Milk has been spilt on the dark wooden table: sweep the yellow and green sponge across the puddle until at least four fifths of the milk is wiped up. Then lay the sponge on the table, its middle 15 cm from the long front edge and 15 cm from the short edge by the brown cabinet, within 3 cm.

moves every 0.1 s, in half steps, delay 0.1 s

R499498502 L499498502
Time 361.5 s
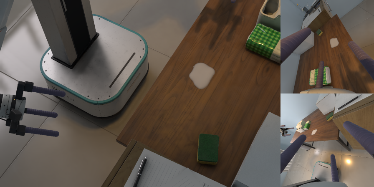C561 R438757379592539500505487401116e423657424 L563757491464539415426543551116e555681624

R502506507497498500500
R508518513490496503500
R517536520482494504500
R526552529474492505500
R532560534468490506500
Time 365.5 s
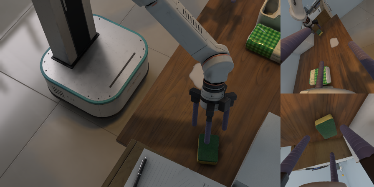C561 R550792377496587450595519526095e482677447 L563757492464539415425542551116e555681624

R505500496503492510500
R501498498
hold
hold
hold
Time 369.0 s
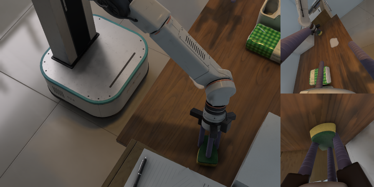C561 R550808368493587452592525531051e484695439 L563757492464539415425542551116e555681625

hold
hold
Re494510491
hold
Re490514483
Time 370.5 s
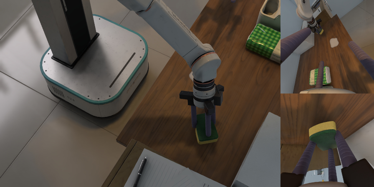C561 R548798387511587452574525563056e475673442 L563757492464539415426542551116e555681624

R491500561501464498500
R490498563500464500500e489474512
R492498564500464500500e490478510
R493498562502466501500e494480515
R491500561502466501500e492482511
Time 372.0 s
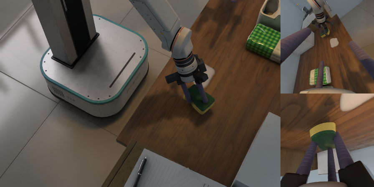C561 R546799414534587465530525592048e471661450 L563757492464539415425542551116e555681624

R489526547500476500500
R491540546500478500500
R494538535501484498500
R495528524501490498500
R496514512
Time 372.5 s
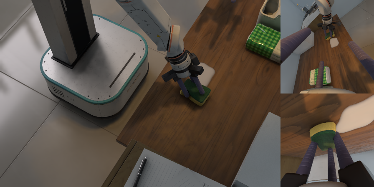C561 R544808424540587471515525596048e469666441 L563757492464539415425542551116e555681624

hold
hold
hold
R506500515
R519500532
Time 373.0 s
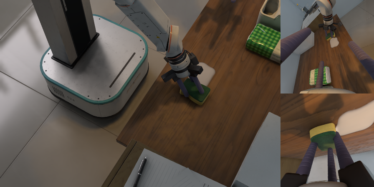C561 R544809425540587472514525596048e469668439 L563757492464539415426542551116e555681624

R529500544
R535500554
R536500555
R538500556
R536500555
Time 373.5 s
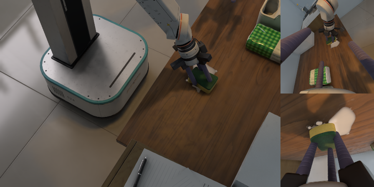C561 R554809440540587472514525596048e479668452 L563757492464539415425542551116e555681624

R533500555
R522500554e526504545
R505498546
R480498530
R460500507
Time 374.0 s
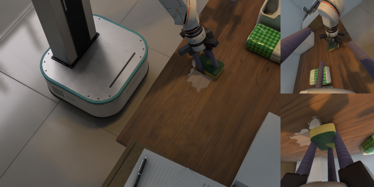C561 R558809453540587472514525596048e483668461 L563757492464539415425542551116e555681624

R451500475
R453500452
R456500442
R459500442
R463500450
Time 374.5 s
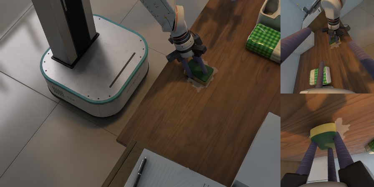C561 R548809444540587472514524596048e477666452 L563757492464539415426542551116e555681624

R469500462
R481500478
R493500490
hold
hold
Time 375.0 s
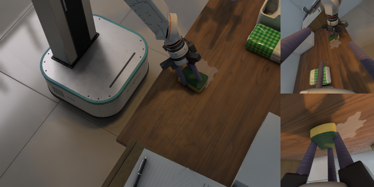C561 R543809437540587472514524596048e472666444 L563757492464539415425542551116e555681624

R493486490
R490470480
R484458465
R477456450502502501500
R469468432502504501500e478474509
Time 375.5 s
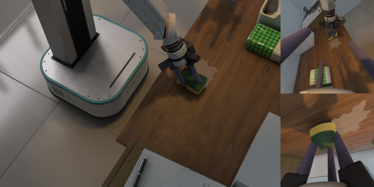C561 R540801430540588472515524596048e466660445 L563757492464539415426542551116e555681624

R465484416502506501500e480488493
R462494411500506503500e482500481
R460498410499506502500e486504482
R462506414500506500500
R465512421502504501500
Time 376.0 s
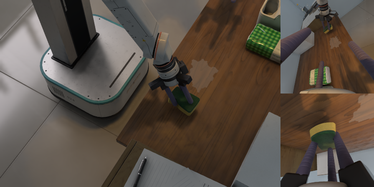C561 R531800406537588471519523595048e459658440 L563757492464539415425542551116e555681624

R469524434500504503500
R477532448
R483532462
R486526475
R491514488
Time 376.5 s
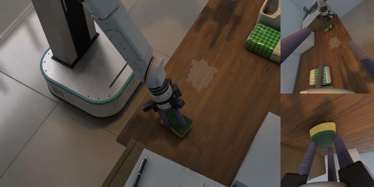C561 R526807393535589471521523595048e457664432 L563757491464539415425542551116e555681624

hold
hold
hold
hold
hold
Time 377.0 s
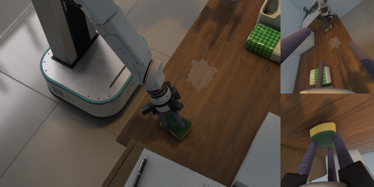C561 R525808392535589471521523595048e456666430 L563757491464539415426542551116e555681624

R499498502500502500540
R499498502500502500540
R499500502500500500540
R497500500500500500540
R497498500500500500521
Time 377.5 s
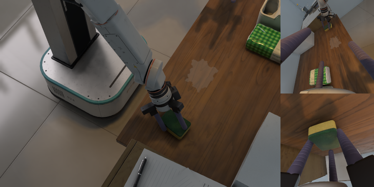C561 R525808392535589470521523595088e457666430 L563757492464539415426542551116e555681624

hold
R495490504498500499504
R491478508
R486458512501500498507
R480438517e508444559
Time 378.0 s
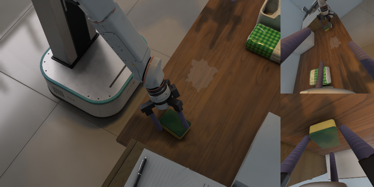C561 R524803394536588470522523595100e454662432 L563757491464539415426542551116e555681624

R474424521500500500507e515432584
R472414524
R473414522500500503506
R474418518
R480432517500500500503
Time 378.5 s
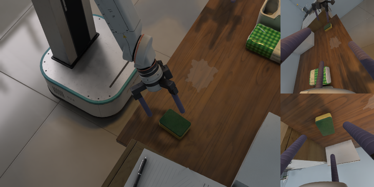C561 R517781399536589470521523595113e456643459 L563757492464539415426542552116e555681624

R483452512
R489472504
R494490501
R497498500
hold
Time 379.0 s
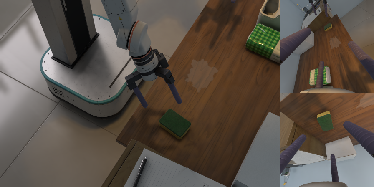C561 R515774401536589470521523595116e456640469 L563757492464539415425542551116e555681624

hold
hold
hold
hold
hold
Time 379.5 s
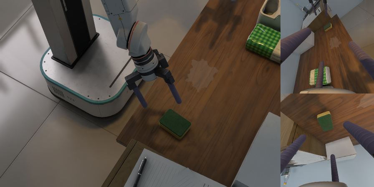C561 R515774401536589470521523595116e456640469 L563757492464539415426542551116e555681624

hold
hold
hold
hold
hold
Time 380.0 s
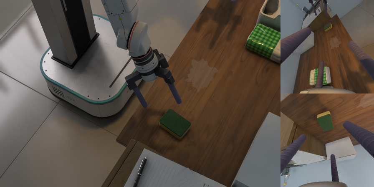C561 R515774401536589470521523595116e456640469 L563757492464539415425542551116e555681624

hold
hold
hold
hold
hold
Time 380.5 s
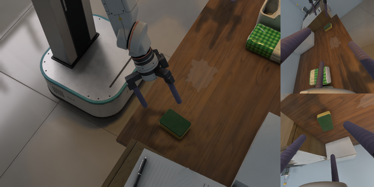C561 R515774401536589470521523595116e456640469 L563757492464539415425542551116e555681624

done
